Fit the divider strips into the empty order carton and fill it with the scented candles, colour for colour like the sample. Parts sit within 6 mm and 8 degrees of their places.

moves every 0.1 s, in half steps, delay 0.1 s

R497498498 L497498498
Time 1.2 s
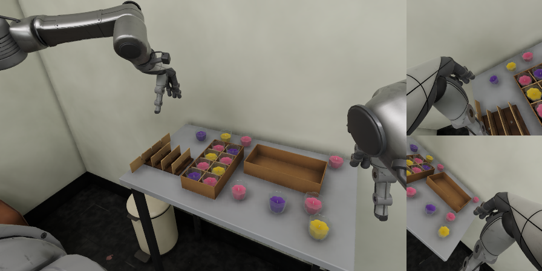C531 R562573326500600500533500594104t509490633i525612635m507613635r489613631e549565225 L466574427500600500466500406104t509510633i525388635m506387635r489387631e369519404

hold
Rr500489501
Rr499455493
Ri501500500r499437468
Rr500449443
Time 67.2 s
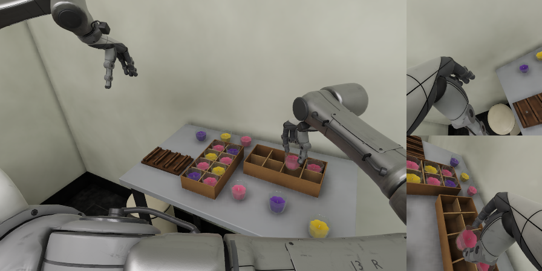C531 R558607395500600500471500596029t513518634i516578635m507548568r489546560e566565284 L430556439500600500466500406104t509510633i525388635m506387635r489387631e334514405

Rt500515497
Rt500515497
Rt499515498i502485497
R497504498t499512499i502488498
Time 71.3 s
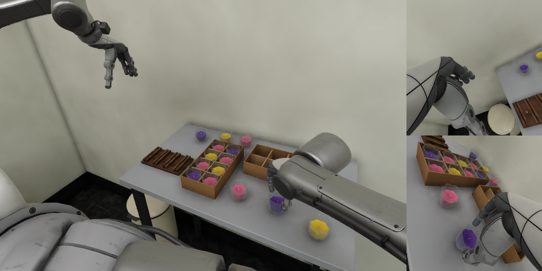C531 R540622368500600500481500598032t513516634i516581635m507547580r489544571e565556258 L430556439500600500466500406104t509510633i525388635m506387635r489387631e334513405

Rt500503500i500495500
Rt500501500i501498500
Rt500507499i501493499m500500499r500500498
Rt501513499i502488498m500500496r500500497
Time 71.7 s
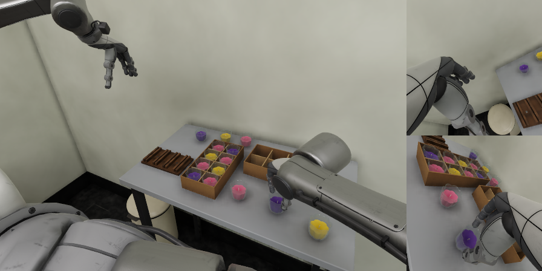C531 R540622368500600500481500598030t513517634i517579636m507547580r489544571e565556258 L430556439500600500466500406104t509510633i525388635m506387635r489387631e334513405

R498494499t501514498i501486497r500500497
R498472499t501515498i501485497m500500497r500500497
R498446499t501515498i501484497m500500497r500500497
R498430499t501515498m500500497r500500497
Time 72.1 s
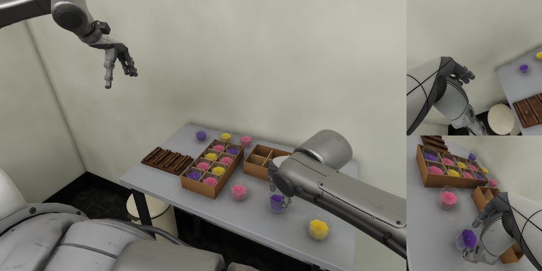C531 R540617368500600500481500598028t513518634i516578635m507547575r489544567e565551258 L430556439500600500466500406104t509510633i525388635m506387635r489387631e334513405

R505428504t501515498i502485497m500500497r500501497
R526442518t501516498m500500497r500501497
R553460536t501516498m500500497r500501497
R577480551t501516498m500500497r500501497
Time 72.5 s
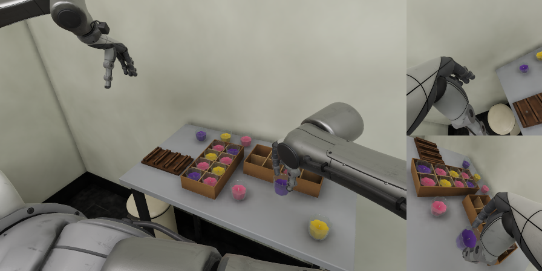C531 R546605371500600500481500598028t513518634i517578636m507547571r489545563e565546260 L429556439500600500466500406104t509510633i525388635m506387635r489387631e334513405

R588492559t501516498m500501497
R588498559t501516498r500501498
R581500556t501516498m500501499r500501499
R563508542t501516498
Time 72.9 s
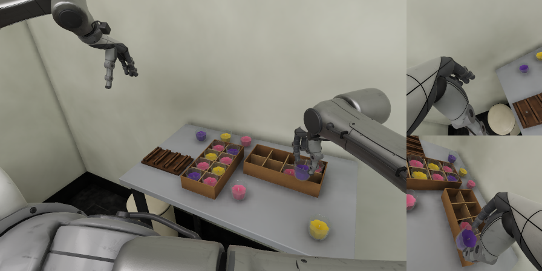C531 R564605383499600500481500598029t513518634i517578636m507548568r489546560e567556271 L430556439500600500466500406104t509510633i525388635m506387635r489387631e334513405

R543516529t501516497
R522512515t501516497
hold
Rt501515498
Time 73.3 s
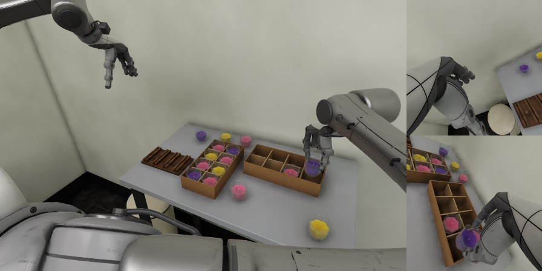C531 R570607388499600500481500598029t513518634i517578636m507548568r489546560e567560276 L430556439500600500466500406104t509510633i525388635m506387635r489387631e334513405

hold
R498500499t501514498i501486497
R498512499t502512498i501489497
R500526497t502510499i501490498
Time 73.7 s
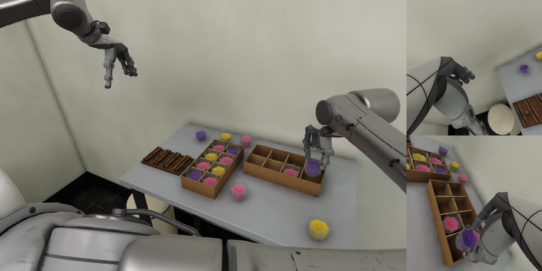C531 R570608388500600500481500598029t513518634i516578635m507548568r489546560e567561276 L430556439500600500466500406104t509510633i525388635m506387635r489387631e334513405

R498536496501500498500t501509499i501491499
R497538498i500492499
R496532499t501508499r500500501
R497524500m500500501
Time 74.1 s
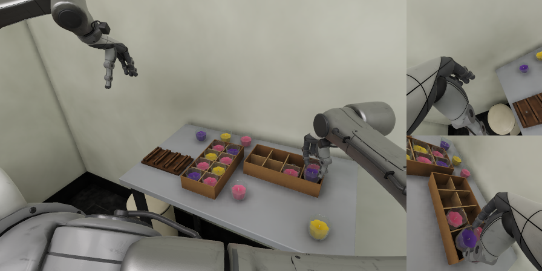C531 R570616388500600500481500598029t513518634i515578636m507548568r489546560e566565276 L430556439500600500466500406104t509510633i525388635m506387635r489387631e334513405

R498512499t501507499i501493499r500500501
Rm500500502r500499501
Rr500499501
hold
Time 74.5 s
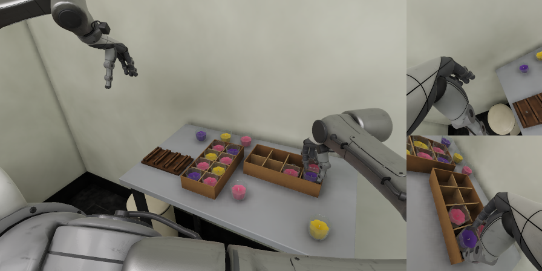C531 R570618388500600500481500598030t513517634i516578636m507548570r489545562e566566276 L430556439500600500466500406104t509510633i525388635m506387635r489387631e334513405

R498498499t501505499i501495499r500500501
R498500499t500502500i500498500r500501500
Rt500499500i500501500r500500499
Rr500500499
Rt500499500i500501500
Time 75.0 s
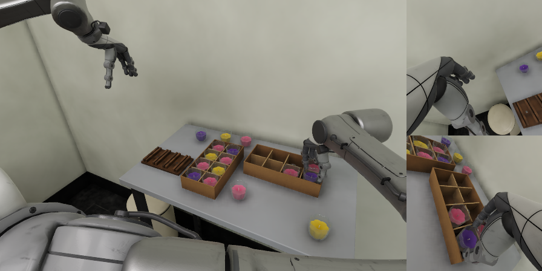C531 R570618388500600500481500598031t513517634i516580636m507548570r489546562e566566276 L430556439500600500466500406104t509510633i525388635m506387635r489387631e334513405

R497496498t500499500
R497490498t499496500i500503500
R495476491t499494500i500508500m500499503r500499503
R492464478i500508500m500499506r500499506
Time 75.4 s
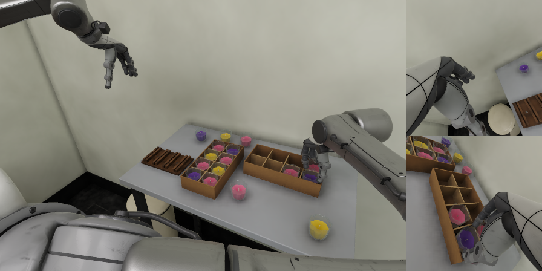C531 R570617387500600500481500598035t513514634i516582636m507548570r489546561e566565275 L430556439500600500466500406104t509510633i525388635m506387635r489387631e334513405

R487464452t500498500m500500506r500498507
R480474426500498500500t500501500m500500506r500499506
R475486409499494502500t500502500
R473494402499490502500m500500503r500500502e484408426
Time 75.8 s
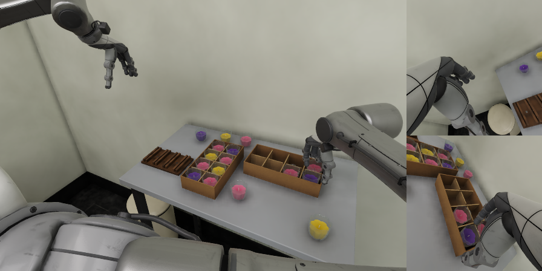C531 R567612376501600501480499598040t512512634i516589636m507547578r489544570e566553262 L430556439500600500466500406104t509510633i525388635m506387635r489387631e334513405

R472498399499490502500i501500500e474382436
R472500399500492500500m500500501r500500501
R473506408499492502500
R477510419499492502500
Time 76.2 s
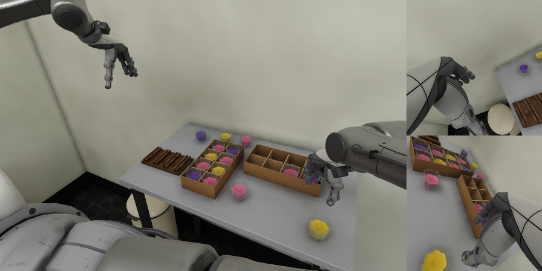C531 R562612357501600501474499597039t512513634i516589636m507547580r489544571e558524252 L430556439500600500466500406104t509510633i525388635m506387635r489387631e334513405

R485520442
R493528464
R496522482
hold
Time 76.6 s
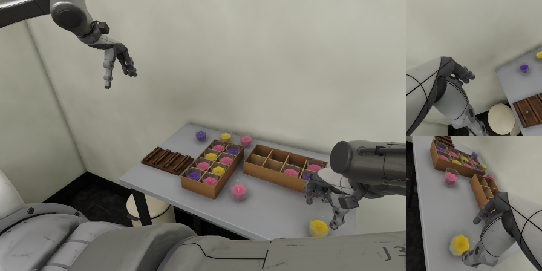C531 R559617347500600500471500596039t512513634i516589636m507547580r489544571e555516253 L430556439500600500466500406104t509510633i525388635m506387635r489387631e334513405

hold
hold
hold
hold
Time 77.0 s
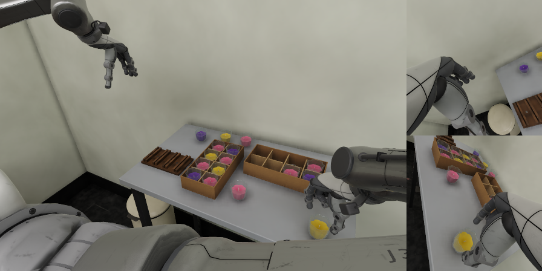C531 R559617346500600500471500596039t512513634i516589636m507547580r489544571e555516253 L430556439500600500466500406104t509510633i525388635m506387635r489387631e334513405

R500512497t500502500i500497500
R498522496t501503500i500496500
R497522498i500496500
R498512499i500495500
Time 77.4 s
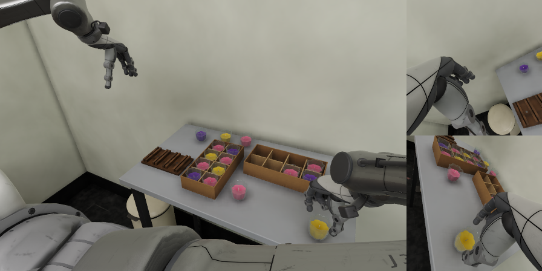C531 R559620346500600500471500596036t513515634i517586636m507547580r489544571e556519252 L430556439500600500466500406104t509510633i525388635m506387635r489387631e334513405

R498504499t501502500i500495500
Ri500494499
Rt501503500i500494499
Rt501503500i500495500
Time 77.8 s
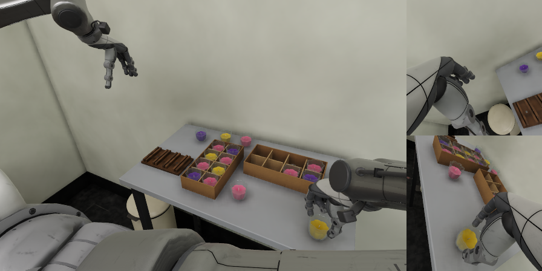C531 R559622346500600500471500596031t513516634i517580635m507547580r489544571e556520252 L430556439500600500466500406104t509510633i525388635m506387635r489387631e334513405

Rt500503500i500497500
Rt501508499i501492499m500500497r500500498
Rt501514498i502487497r500500497
R497492498t500514498i501487497m500500496r500500497
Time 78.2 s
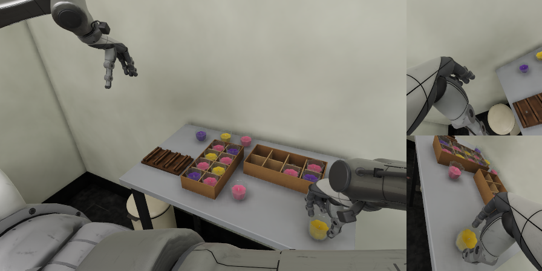C531 R559622346500600500471500596029t513517634i517578636m507547579r489544570e556520252 L430556439500600500466500406104t509510633i525388635m506387635r489387631e334513405

R497470498t501515498i501485497m500500497r500500497
R498444499t501515498m500500497r500500497
R499428502t501516498m500500497r500500497
R498428509t501516498m500500497r500501497
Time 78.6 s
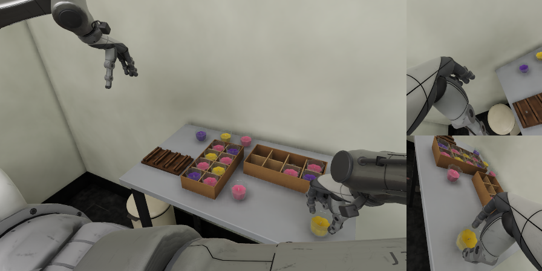C531 R559615346500600500471500596028t513518634i516577635m507547574r489544566e553512253 L430556439500600500466500406104t509510633i525388635m506387635r489387631e334513405

R500444538t501515498m500500497r500501497
R504462569500498500500t501515498m500500497r500501497
R509482591t501515498m500500497r500501497e569678506
R514492602500502500500t501515498m500501497e568712533
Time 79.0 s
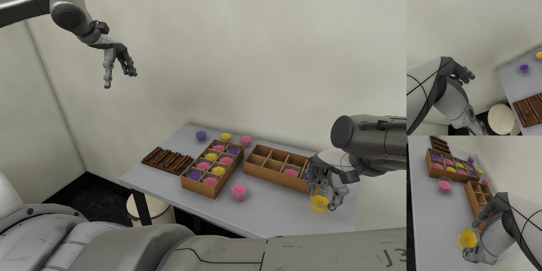C531 R560605356500600500470500595028t513518634i516578635m507547570r489545562e559527253 L429556439500600500466500406104t509510633i525388635m506387635r489387631e334513405

R512498611t501515498r500501499
R507496617t501515498r500501499
R504496621t501515498
R503496619t501515498
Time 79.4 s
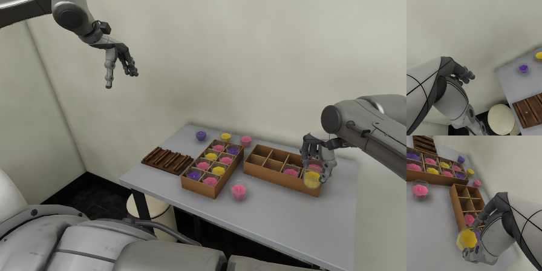C531 R563605379499600499472500596029t513518634i516578635m507548568r489546560e567559271 L430556439500600500466500406104t509510633i525388635m506387635r489387631e334513405

R503498612t501515498
R505500603t501515498
R504508585t501515498
R501514560t501515498
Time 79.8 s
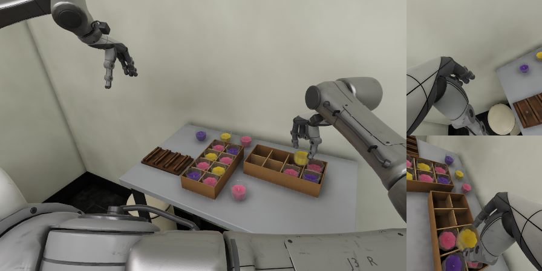C531 R565606403499600499471501596029t513518634i516578635m507548568r489546560e565568294 L430556439500600500466500406104t509510633i525388635m506387635r489387631e334513405

R499510530t500515498
R498502509t500515498
Rt500515498
R498498499t500515498
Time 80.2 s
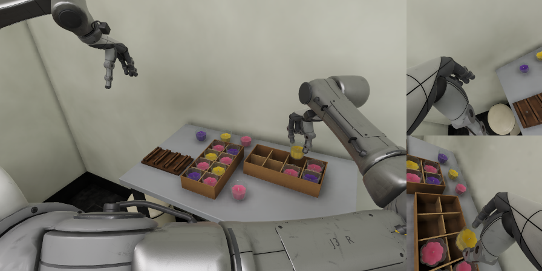C531 R565607407500600500471500596029t513518634i516578635m507548568r489546560e564570298 L430556439500600500466500406104t509510633i525388635m506387635r489387631e334513405

R497500500t500514498i502486497
R497512500t500511498i501489498
R498526499t500510498i501490498
R500536497t500509499i501491499
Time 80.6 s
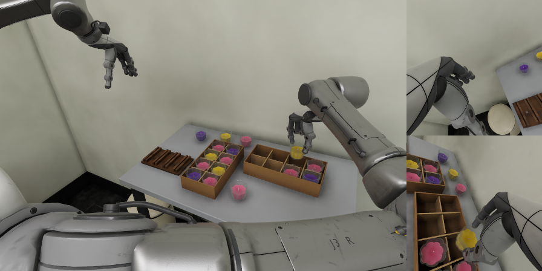C531 R565609408500600500471500596029t513518634i517578635m507548568r489546560e564571298 L430556439500600500466500406104t509510633i525388635m506387635r489387631e334513405

R497538498t500508499i501492499
R497536498t500508500r500500501
R497528498t499507499i500493498m500500501
R498514499t499507499
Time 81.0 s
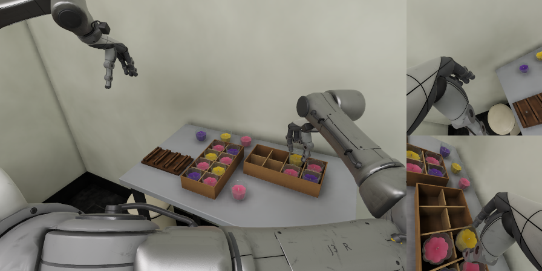C531 R565617407500600500471500596030t513517634i517578636m507548568r489546561e563575297 L430556439500600500466500406104t509510633i525388635m506387635r489387631e334513405

Rt499507499m500500502r500499501
Rt499507499i501494499
Rt499507499r500499502
R497498498t500506500i501495500r500500501
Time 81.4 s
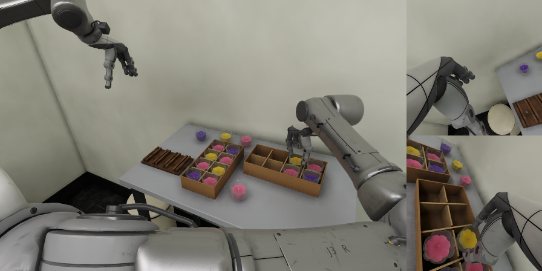C531 R566619407500600500471500596030t513517634i516578635m507548570r489545562e563575297 L430556439500600500466500406104t509510633i525388635m506387635r489387631e334513405

Rt500502500i500498500
R498500499t500499500i499500500r500500499
Rr500500499
Rt500499500i500501500
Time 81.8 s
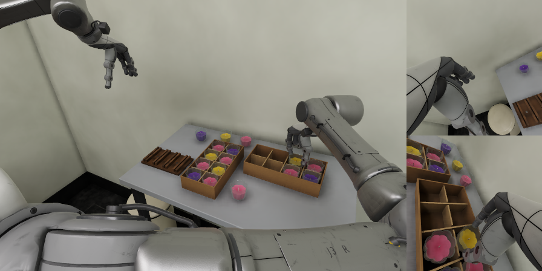C531 R566619407500600500471500596032t513516634i516579636m507548570r489545562e563576297 L430556439500600500466500406104t509510633i525388635m506387635r489387631e334513405

R496494499t500499500
R496490499t500497500i501503500
R491476495t499495500i500508500m500499502r500499502
R483462489i500508500m500499505r500499505
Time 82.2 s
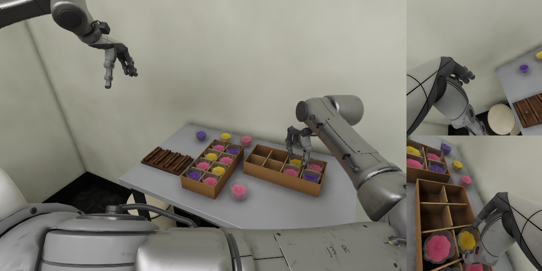C531 R565618407500600500471500596035t512514634i516581636m507548570r489545562e563575297 L430556439500600500466500406104t509510633i525388635m506387635r489387631e334513405

R457462477500498500500t500499500m500500506r500499506
R432470464t500501500m500500506r500499506
R413484452500496500500t500502500m500500505r500499504e508486461
R406492449500494500500r500500503
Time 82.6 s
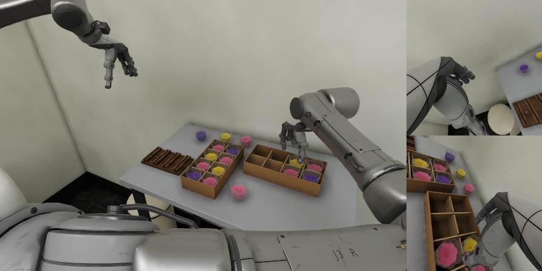C531 R556612402500600500470500596040t512512634i516588636m507547578r489544569e565572290 L430556439500600500466500406104t509510633i525388635m506387635r489387631e334513405

R401498448500492500500t500501500
R401500448499492502500r500500501
R401500448499492502500
R403500449499492502500
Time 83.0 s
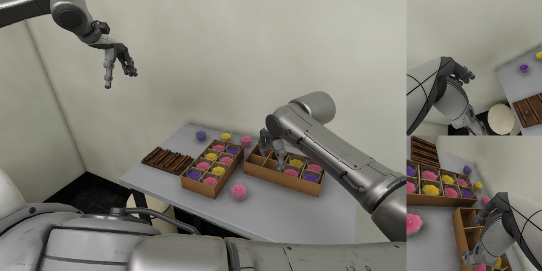C531 R536612392501600500466500594039t512513634i516588636m507547580r489544571e566570283 L430556439500600500466500406104t509510633i525388635m506387635r489387631e334513405

R407504450499494502500
R416510454499494502500
R439522467
R460530479
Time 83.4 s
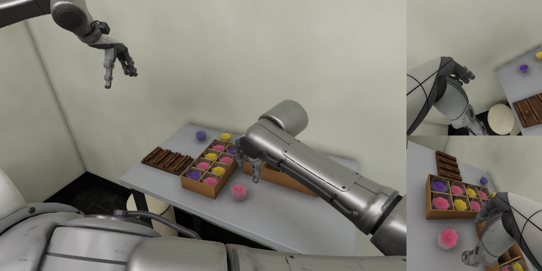C531 R519613382501600500462500592039t512513634i516588636m507547580r489543571e565573280 L430556439500600500466500406104t509510633i525388635m506387635r489387631e334513405

R480524490
hold
hold
hold
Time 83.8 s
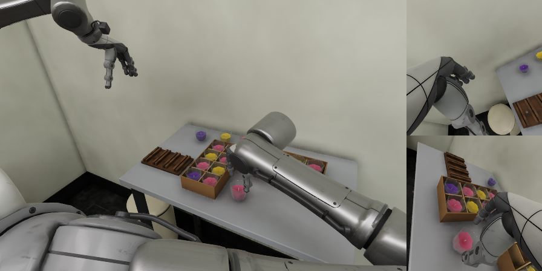C531 R515617381500600500461500592039t512513634i516588636m507547580r489543571e565575279 L430556439500600500466500406104t509510633i525388635m506387635r489387631e334513405

R498512499t500501500i500497500
R498524499t500503500i500495500
R497524498i500495500
R498512499i500495500
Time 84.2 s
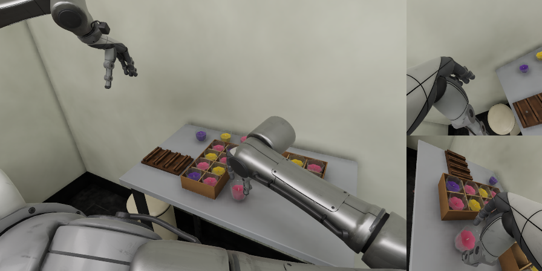C531 R515621381500600500461500592035t513515634i516584636m507547580r489543571e564577279 L430556439500600500466500406104t509510633i525388635m506387635r489387631e334513405

R498504499t500502500i500495500
Rt500502500i500494500
Rt501503500i500494500
Rt500499500i500499500
Rt500506499i500495499r500500499
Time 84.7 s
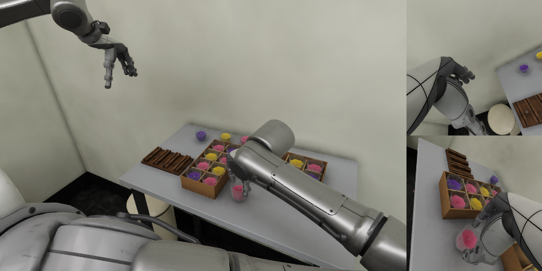C531 R515622381500600500461500592032t513515634i516579636m507547580r489543571e564578279 L430556439500600500466500406104t509510633i525388635m506387635r489387631e334513405

Rt501512499i501489498m500500497r500500497
Rt501516498i502486497
R498494499t501514498m500500497r500500497
R498472499t501516498i502484497m500500497r500500497
R498446499t501516498m500500497r500500497
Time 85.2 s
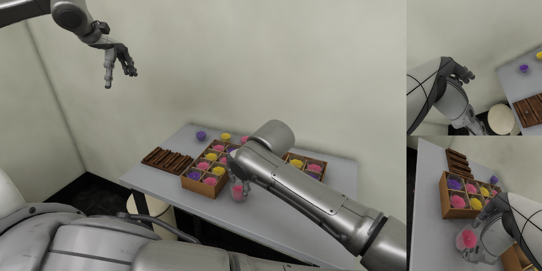C531 R515621381500600500461500592029t513517634i517577636m507547576r489544568e564577279 L430556439500600500466500406104t509510633i525388635m506387635r489387631e334513405

R497430500t501516498m500500497r500500497
R501430506t501516497m500500497r500501497
R515442530500506500500t501516497m500500497r500501497
R531460555500512500500t501516497m500500497r500501497
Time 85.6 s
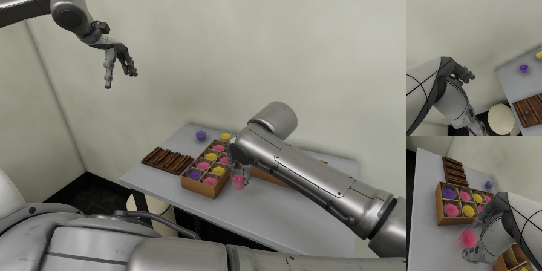C531 R516608382500600500462500592029t513517634i517577636m507548572r489544564e566570282 L430556439500600500466500406104t509510633i525388635m506387635r489387631e334513405

R545478579500520500500t501515498i501484496m500500497r500501498
R552492589500526500500t501515498m500501497
R553498590501530498500t501515498r500502499
R547502583501528498500t501516498
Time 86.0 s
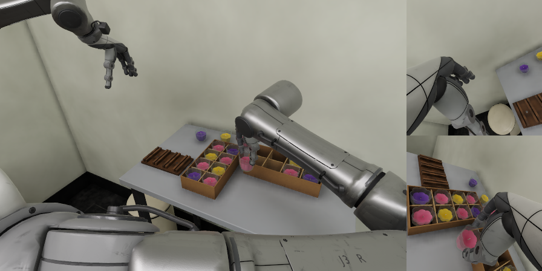C531 R526605398499600499476501597029t513517634i516577636m507548568r489545561e564573295 L430556439500600500466500406104t509510633i525388635m506387635r489387631e334513405

R538508565501520498500t501516498
R525514545501510498500t501516498
R513512523t501516498i502485497
Rt501516498
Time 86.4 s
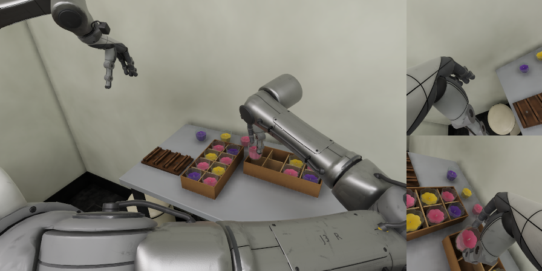C531 R533607410499600499488501599030t513517634i516577636m507549568r489547560e562575303 L430556439500600500466500406104t509510633i525388635m506387635r489387631e334513405

Rt501516498
Rt501517497
R498500499501502498500t501515498i502486497
R500512500t501512498i502488497
